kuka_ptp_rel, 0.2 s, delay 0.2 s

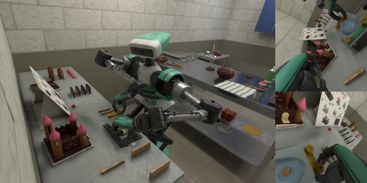R joints 122 -5 -100 106 98 -109 163, 334 67 94, 0 -1 -100, 56 -83 1, 26, tips 12 26 124, 24 66 125, 6 68 125, -10 43 56, -22 42 51. L joints 102 82 -79 89 133 -75 -87, 519 366 187, 39 -13 -91, -4 99 -16, 16, tips 17 -26 107, 17 -69 108, 6 -44 74, -10 -40 66, -21 -39 60. Torso joints 205. Base. Camera 770 787 658, -55 -70 -45, -80 59 7

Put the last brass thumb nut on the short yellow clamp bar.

R: PTP_REL {A1 0.44, A2 7.15, A3 0.06, A4 9.04, A5 -10.07, A6 8.63, A7 -18.49}
R: GRIP(36.3)
R: SET_thumb({thumb_x 2.0, thumb_y 0.8, thumb_z 0.0})
R: SET_middle({middle_x 0.0, middle_y 0.1, middle_z 0.0})
R: SET_ring({ring_x 0.0, ring_y 0.0, ring_z 2.0})
R: SET_little({little_x 0.0, little_y 0.0, little_z 2.0})
L: PTP_REL {A1 0.03, A2 -0.09, A3 0.01, A4 -0.27, A5 0.06, A6 -0.13, A7 -0.11}
L: GRIP(15.5)
